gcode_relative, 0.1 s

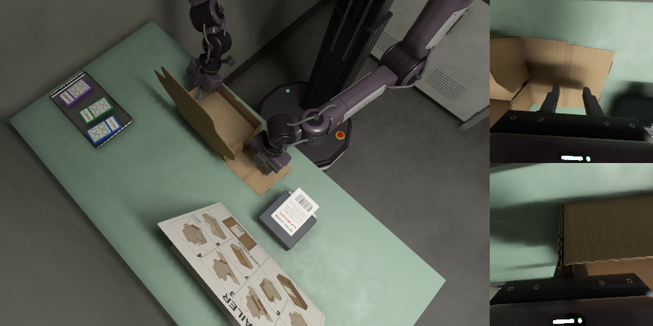R 495 -179 25, 53 -2 -85, 4 100 1, 9. L 502 139 34, 16 -6 -99, 4 100 -5, 42. Base. Camera 760 314 902, -24 -24 -94, -72 70 1

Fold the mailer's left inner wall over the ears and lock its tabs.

T1 G91 G1 X0.0 Y0.0 Z0.0 A0.0 B0.0 C0.0 S0.0
T2 G91 G1 X2.3 Y3.2 Z-1.4 A-0.1 B-0.2 C0.0 S74.9
